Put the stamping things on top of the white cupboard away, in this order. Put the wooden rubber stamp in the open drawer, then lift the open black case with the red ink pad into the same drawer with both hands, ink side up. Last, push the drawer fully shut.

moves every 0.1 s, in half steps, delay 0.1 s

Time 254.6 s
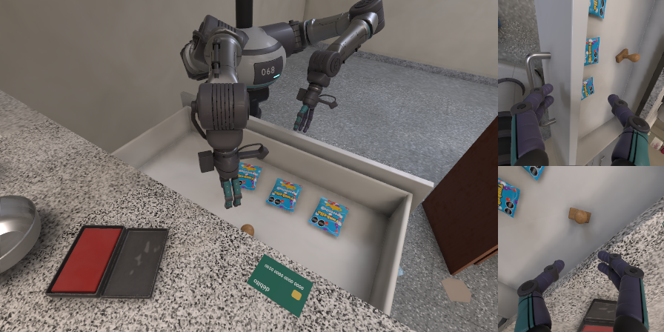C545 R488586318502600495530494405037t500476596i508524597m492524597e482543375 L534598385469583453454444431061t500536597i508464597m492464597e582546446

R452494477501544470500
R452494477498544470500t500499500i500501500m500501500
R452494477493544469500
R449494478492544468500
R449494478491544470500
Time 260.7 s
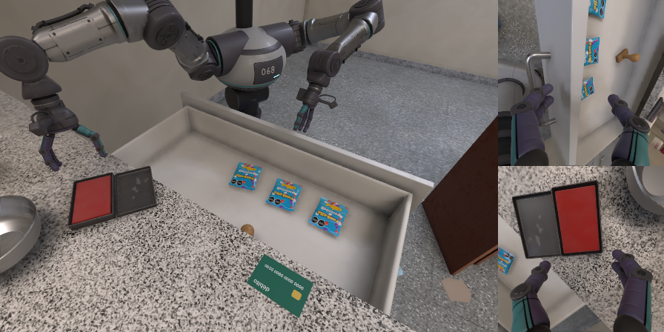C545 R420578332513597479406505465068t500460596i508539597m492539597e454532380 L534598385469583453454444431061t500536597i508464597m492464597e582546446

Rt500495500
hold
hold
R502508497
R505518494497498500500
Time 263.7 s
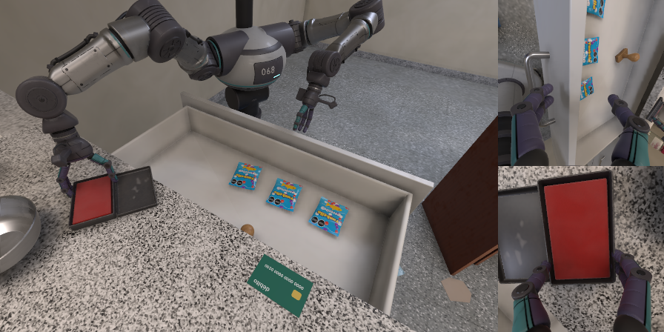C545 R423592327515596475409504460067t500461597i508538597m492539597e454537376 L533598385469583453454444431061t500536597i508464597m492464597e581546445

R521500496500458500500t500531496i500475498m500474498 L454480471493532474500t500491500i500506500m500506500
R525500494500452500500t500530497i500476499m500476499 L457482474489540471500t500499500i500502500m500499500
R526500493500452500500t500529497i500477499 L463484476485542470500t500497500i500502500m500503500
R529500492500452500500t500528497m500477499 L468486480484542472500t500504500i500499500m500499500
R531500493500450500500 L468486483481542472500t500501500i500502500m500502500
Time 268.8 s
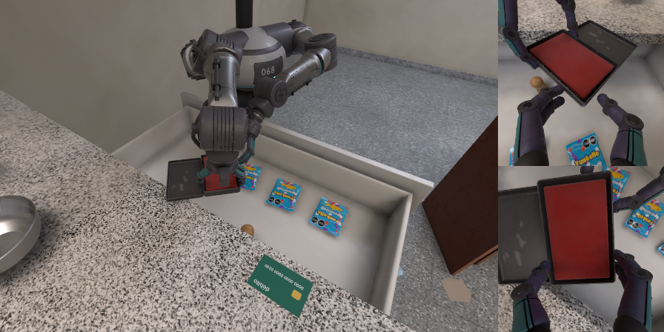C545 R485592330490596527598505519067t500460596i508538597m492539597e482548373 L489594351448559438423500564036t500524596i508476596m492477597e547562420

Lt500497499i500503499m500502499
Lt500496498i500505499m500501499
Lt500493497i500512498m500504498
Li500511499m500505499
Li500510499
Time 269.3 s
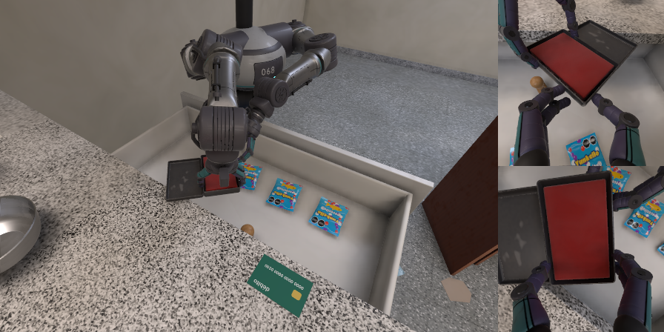C545 R485592330490596527598505519067t500460596i508538597m492539597e482548373 L489594351448559438423500564024t500517595i508478596m492485596e547562420

hold
Lt500494499
R500498503
R499496507 L498496506501502498500
R498492516501504498500 L496492515502504497500
R491484531500508500500 L493484528502508497500
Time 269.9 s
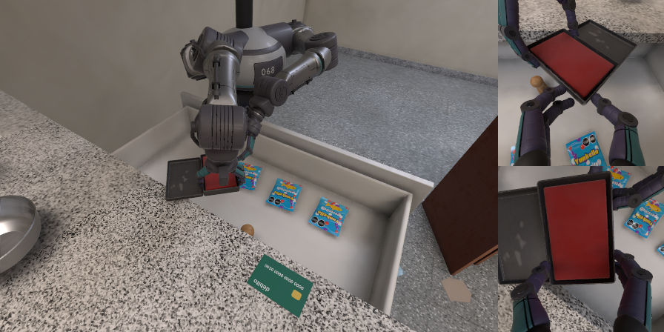C545 R485591331490596527598505518067t500460596i508538597m492538597e483547374 L489593352448560439424500564022t500516596i508479597m492488595e548561420

R488478544500510500500 L491478541505510497500
R483476558500512500500 L491474554507514495500
R477476568500516500500i500478499m500478499 L490476561508518493500
R472486577500524500500e512442560 L488486567507524491500
R470498583502530501500e512452560 L489496573507530491500
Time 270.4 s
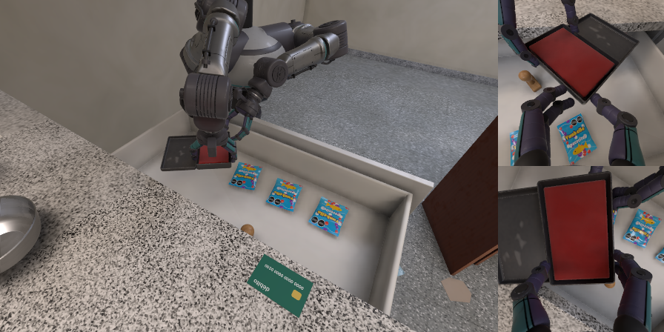C545 R480586345494596528600504506067t500460596i508538597m492538597e485532385 L487588366445566449432500573021t500516596i508479597m492488595e553554423

R468502587502534501500e507458559 L488500574507532491500
R467504588500534500500e503464558 L486504573509534489500
R466512585500532500500e502470552 L484510569507534488500
R470524578501528498500e500480538 L484520563508530486500
R482552552501520498500 L488550541510520485500
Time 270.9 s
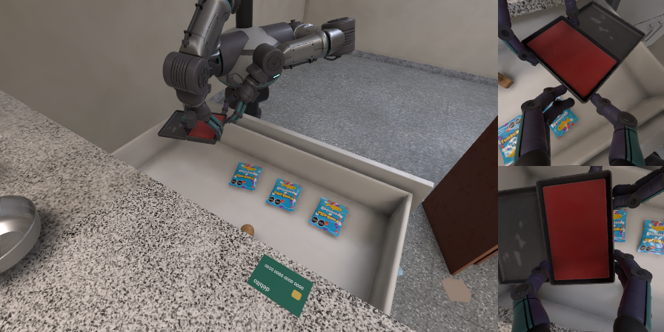C545 R471589367502596529597504477067t500460596i508538597m492538597e486521400 L484589385440574471456501590021t500516596i508479597m492488595e558553425

R492582524 L494580518508510483500
R497594510502506501500 L496594505506506482500
R498594509502510501500 L496592502506508482500
R492582517500520500500e489532449 L498580506505520487500
R485568526500532500500 L498566506503532492500
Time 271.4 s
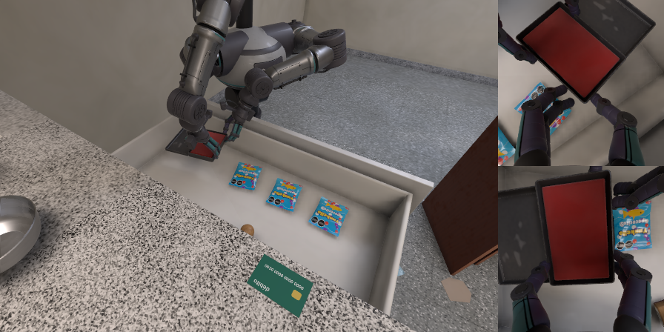C545 R469611373506596529594505467067t500460596i508538597m492538597e485526392 L483611389450585482466500594021t500516596i508480597m492488595e553560422

R483558532500536500500t500529497i500480499m500480499 L497558508502536494500
R483552532500536500500 L495554509501538493500t500493498i500509499m500501500
R483552532500536500500 L493552509499536494500t500491497i500509498m500502499
R485550529500534500500 L492550507501532496500t500490497i500510498m500503499
R491542518500522500500t500528499i500482500m500482500 L493542505501522498500t500489496i500512497m500504499
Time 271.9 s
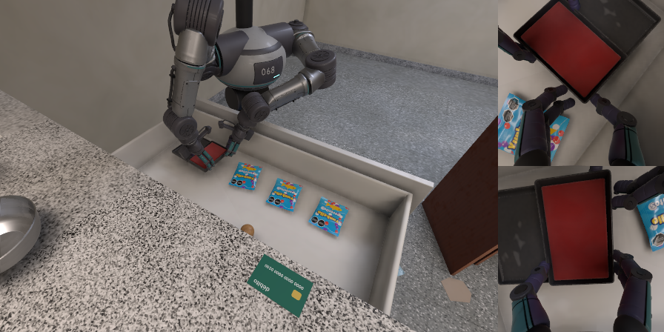C545 R464626381514596526579505438067t500459596i508537597m492537597e475532381 L483626392452588499498500600019t500515596i508480597m492489595e550573420

R498530509m500483500 L496530502500510500500
R502518504t500527499i500483500 L498518503t500488495i500514496m500504499
R502510501i500484500m500484500 L496510502t500487495i500515496m500504499
R502504501 L497506500t500486494i500517495
Lt500486494i500518495m500504499
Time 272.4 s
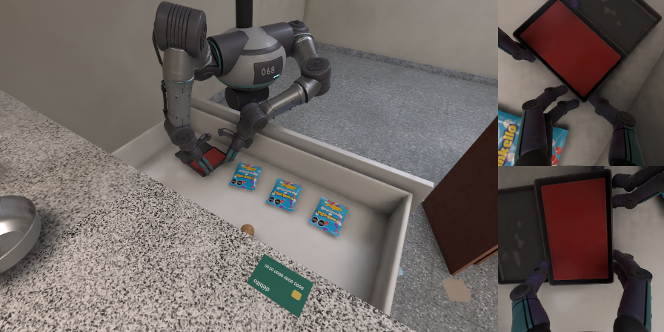C545 R463632382516596524574505433067t500459596i508537597m492537597e467537376 L483633392453588502505500600015t500514595i508480597m492495594e547578420

Lt500485493i500519494
Lt500484493i500519494m500504499
Rt500521500i500487500m500487500 Lt500487495i500515496m500502499
Rt500507501i500496500m500496500 Lt500496499i500505499m500499500
Rt500499500i500501500m500501500 Lt500502500i500499500
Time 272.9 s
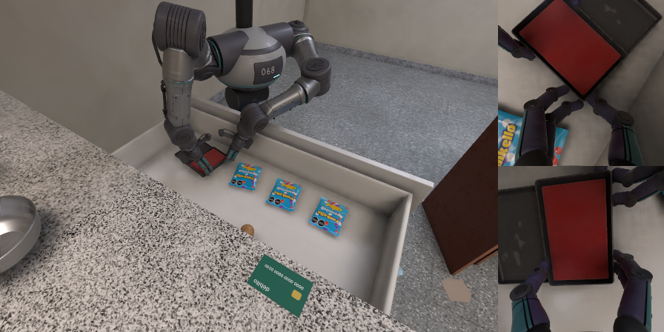C545 R463632382516596524574505433068t500459596i508537597m492537597e466537376 L483633392453588502505500600010t500511595i508482597m492499593e547579420

Lm500497501
Ri500501500m500501500 Lt500502500i500498500m500497501
Rt500501500i500501500m500501500 Li500498500m500497501
Rt500498500i500503500m500503500 Lt500503500i500496500m500496501
Rt500496500i500505500m500505500 Lt500507501i500494500m500490502
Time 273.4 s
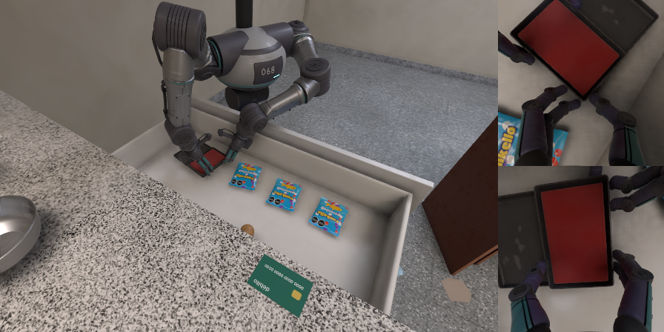C545 R463632382516596524574505433072t500456595i508539597m492539597e466537376 L482633392453588502505500600016t500515595i508480597m492495594e547579420

Rt500497500 Lm500487503
Rt500500501 Li500498500m500488503
Li500501500m500491501
Rt500502501 Li500502500
R500496500 L502496501i500503500m500497500
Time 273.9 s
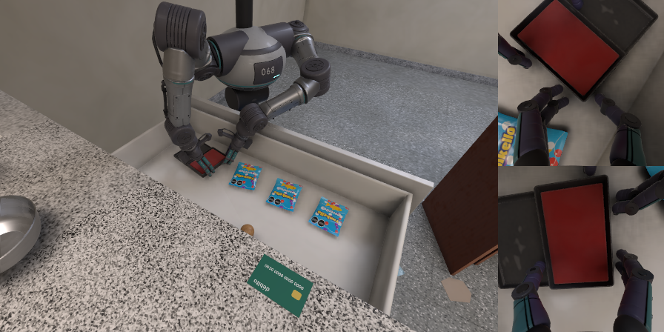C545 R463632382516596525574505433079t500454596i508543597m492544597e467537376 L482633392453588502505500600032t500521596i508476597m492481597e547579420

R498482496t500501500e520488510 L507478501i500503500
R495460493499500502500m500499500e534474524 L516456500t500501500i500502500
R495428491498500509500t500501500e560454550 L531426499m500499500
R493402487498498516500t500501500i500499500e585446576 L544400499t500502500i500499500m500498500
R493388487495494529500t500504501i500497501m500497501e602458597 L552390498t500505500i500496500m500495500
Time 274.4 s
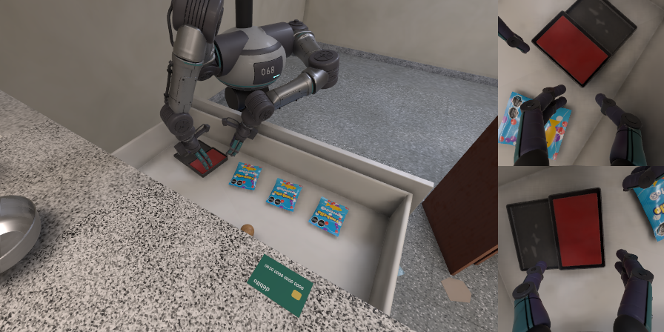C545 R462621380512596524574507434077t500455596i508543597m492543597e474531382 L487620392453588502505500600032t500522596i508478597m492479597e552573420

R499386489493492538500t500501500i500499500m500499500 L555390497t500502500i500499500m500498500
R523396500491488544500t500503501i500498501m500497501e586484623 L564396502t500504500i500496500m500496500
R550412514491486544500t500509501i500493501m500492501e529466629 L575408511t500501500i500499500m500499500
R574446525490486543500t500501499i500499499m500499499e481460612 L591438520t500505500i500495500m500495500
R591478530485484539500t500506500i500495500m500495500e473474580 L600468528t500501500i500499500m500499500
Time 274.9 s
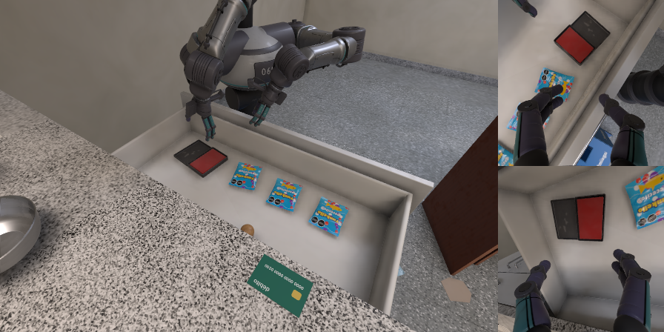C545 R466595380478596517574528439070t500459597i508541598m492540598e495521413 L503595392453588502505500600039t500526596i508475597m492475597e566558427

R592492531481484531500t500497499i500502499m500503499e485488552 L600482528t500504500i500496500m500496500
R585498531482486524500e485490519 L590488527t500506500i500494500m500494500
R582500531482486516500t500498499i500501499m500502499e484490495 L586490526t500501500i500498500m500498500
R594500535477482513500e500500503 L597488528t500503500i500496500m500496500
R606500542471480508500i500499500m500499500e522512514 L611488533i500498500m500498500
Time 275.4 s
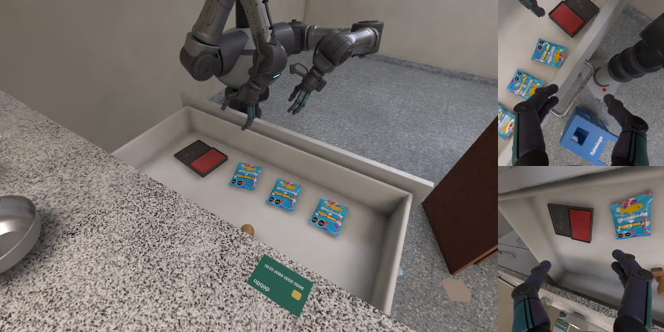C545 R492592389450587493574538445068t500460596i508539597m492539597e490517425 L532588400453588502505500600050t500531596i508470597m492470597e584558442

R611500546466482501500t500501500e529518515 L617488538t500505500i500495500m500495500
R608504544465482496500t500502500i500498500m500498500e531518496 L610486535t500502500i500499500m500499500
R604514543463484492500t500501500i500499500e540526465 L584490525t500504500i500496500m500496500
R596530537463488489500t500501500i500498500m500498500e552542439 L556494516t500506500i500494500m500494500
R562564521463490486500t500503500i500497500m500497500e559564424 L528496509t500509500i500490500m500490500
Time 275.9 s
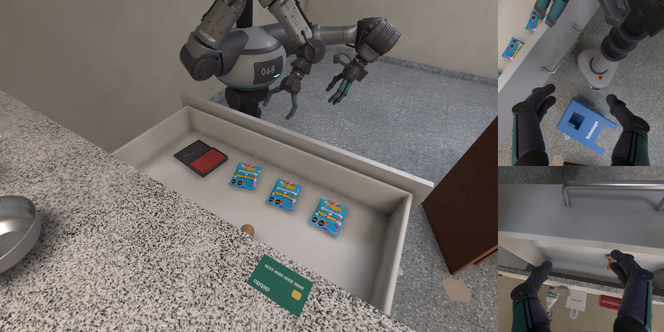C545 R522594400455578457583520449064t500462596i508537597m492537596e498522424 L559586409453588502505500600058t500535596i508466597m492466597e594560459

R528588507467492484500t500508501i500493501m500493501e557582420 Lt500511500i500489500m500489500
R509578502477494487500t500501500i500499500m500499500e542574439 Lt500510500i500489499m500489500
R503554500486496492500i500501500m500501500e526554464 L498500499t500508500
R498526499e512528484
R497508500498500499500e502508494
